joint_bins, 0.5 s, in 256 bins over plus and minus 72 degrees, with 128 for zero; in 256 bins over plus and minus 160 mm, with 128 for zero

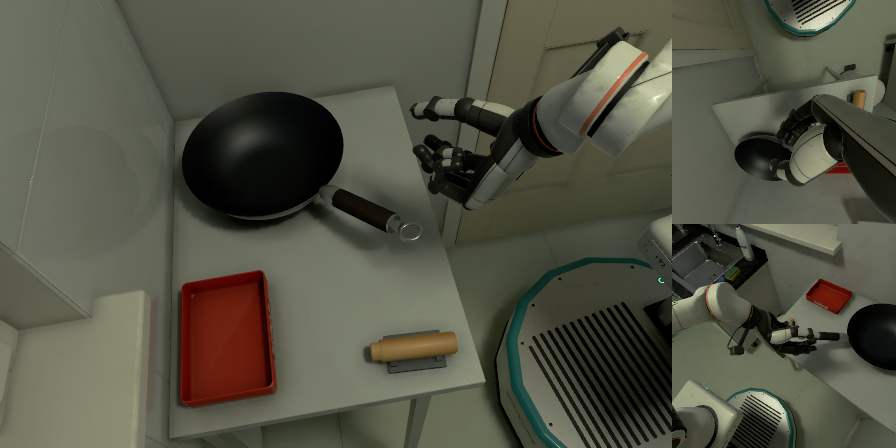R joints 13 -9 127 151 -50 87, 504 -277 1051, 48 -84 -27, -13 23 -96, 40, tips 21 36 177, 33 98 178, 9 97 178, -14 57 94, -31 56 85. Torso joints 465. Base. Camera 753 179 1611, -12 -53 -84, -94 33 -8

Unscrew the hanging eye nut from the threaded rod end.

106 134 129 123 118 157 63 128 131 127 128 126 128 128 126 128 128 127 128 128 128 128 128 128 128 128
